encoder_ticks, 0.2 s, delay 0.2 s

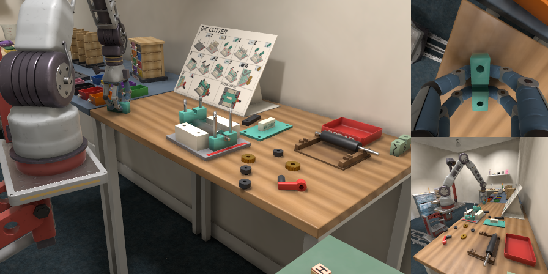R joints -53 33 116 0 31 14, 589 395 844, 0 0 -100, 78 63 0, 17, tips 19 -15 146, 18 18 146, -18 17 146, -18 -16 146. Torso joints 383. Base. Camera 182 -938 1279, 46 80 -38, 87 -50 0
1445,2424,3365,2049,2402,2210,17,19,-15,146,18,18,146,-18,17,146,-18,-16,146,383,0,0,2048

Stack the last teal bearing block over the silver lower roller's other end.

1448,2377,3363,2049,2450,2206,2,19,18,126,18,-28,115,-18,-29,114,-18,28,115,383,0,0,2048
